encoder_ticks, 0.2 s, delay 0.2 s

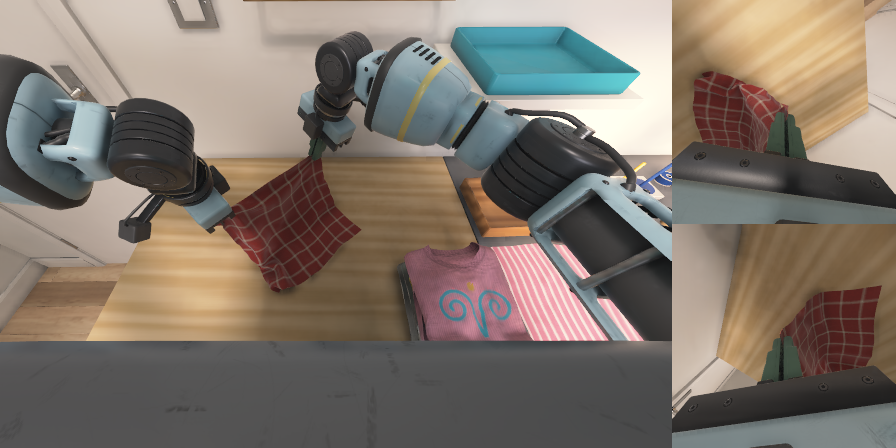R joints 107 4 -76 60 79 -79 -81, 622 47 175, 16 30 -94, -68 -66 -32, 2. L joints 133 47 -112 128 78 -83 37, 441 224 175, 28 17 -95, 65 69 31, 2. Torso joints 433. Base. Head 0 55. Camera 172 0 532, 57 0 -82, 0 -100 0
3260,2093,1187,2734,2949,1152,1128,2,3565,2583,779,3509,2938,1102,2469,2,433,0,0,2048,2047,2673

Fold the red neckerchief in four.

3217,2072,1187,2692,2901,1262,1105,5,3538,2571,714,3492,2811,1114,2497,4,432,0,0,2048,2048,2673
